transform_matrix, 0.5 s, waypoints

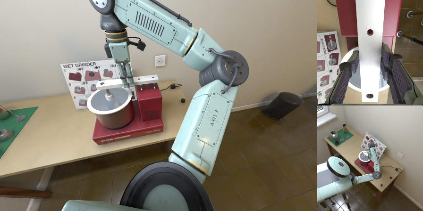R 598 191 1095, 1 0 -100, -94 -35 -1, 39. Base. Head 8 47. Camera 235 11 1346, 68 9 -73, 14 -99 0
matrix: 0.349 -0.937 0.006 0.598 -0.937 -0.349 -0.002 0.191 0.004 -0.005 -1.000 1.095; gripper: 0.039
base: 0.000 0.000 0.000
head: 0.139 0.821

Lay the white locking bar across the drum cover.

matrix: 0.349 -0.937 0.008 0.600 -0.937 -0.349 -0.005 0.187 0.008 -0.006 -1.000 1.094; gripper: 0.027
head: 0.140 0.820
